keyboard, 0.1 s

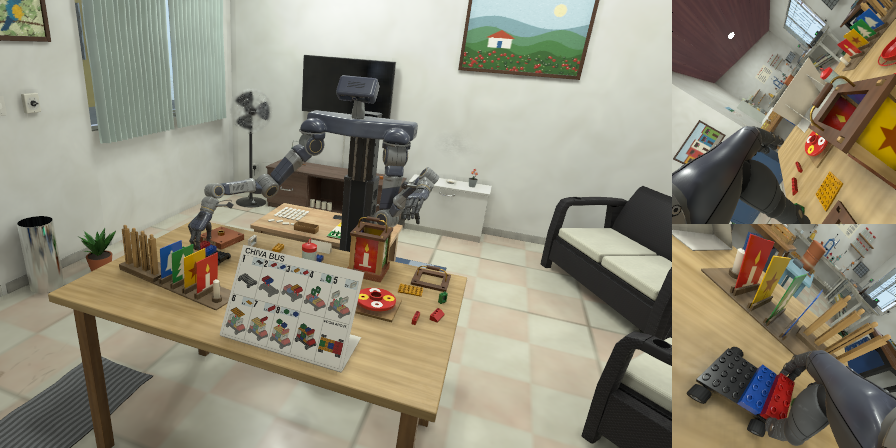R -521 843 1806, 0 100 0, -39 0 -92, 58, tips 15 12 124, 23 85 125, 6 85 125, -10 43 56, -22 42 51. L 359 661 1773, -3 87 -49, 57 41 71, 96, tips 15 12 123, 21 -106 124, 4 -106 125, -13 -107 122, -28 -104 102. Base. Camera 906, 2 37 93, 100 -6 0

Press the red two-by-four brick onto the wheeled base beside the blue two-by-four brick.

R> f1 x15
